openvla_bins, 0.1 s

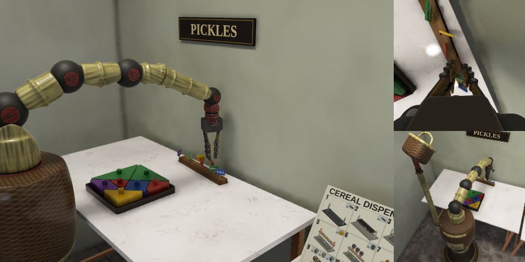R 70 110 1783, 1 95 31, 96 -10 25, 19. Base. Camera 757, -1 -95 -31

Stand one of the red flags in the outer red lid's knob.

128 130 129 128 127 128 38 128 128 128
